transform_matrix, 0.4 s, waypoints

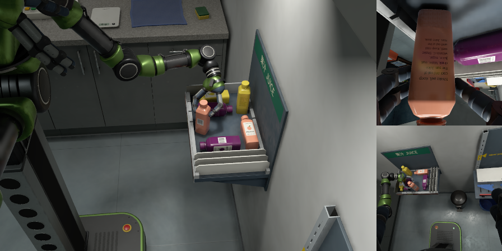R 218 -249 1704, 63 20 -75, 11 -98 -17, 126, tips 0 -75 146, 12 74 147, -12 74 147. L 561 200 1034, -36 -68 -64, 86 -51 5, 44, tips 0 23 144, 12 -39 146, -12 -38 146. Base. Camera 400 -858 2090, 6 68 -73, 100 -9 0
right matrix: 0.768 0.113 0.631 0.218 -0.023 -0.979 0.204 -0.249 0.641 -0.171 -0.749 1.704; gripper: 0.126; thumb: 0.000 -0.075 0.146; index: 0.012 0.074 0.147; middle: -0.012 0.074 0.147
left matrix: 0.363 0.860 -0.357 0.561 0.536 -0.507 -0.676 0.200 -0.762 0.054 -0.645 1.034; gripper: 0.044; thumb: 0.000 0.023 0.144; index: 0.012 -0.039 0.146; middle: -0.012 -0.038 0.146
base: 0.000 0.000 0.000

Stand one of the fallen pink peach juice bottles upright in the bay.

right matrix: 0.767 0.114 0.632 0.218 -0.022 -0.979 0.204 -0.249 0.641 -0.170 -0.748 1.704
left matrix: 0.364 0.861 -0.356 0.561 0.533 -0.506 -0.679 0.200 -0.764 0.058 -0.642 1.025; gripper: 0.030; thumb: 0.000 0.000 0.134; index: 0.012 -0.018 0.143; middle: -0.012 -0.017 0.143
base: 0.001 0.000 -0.001
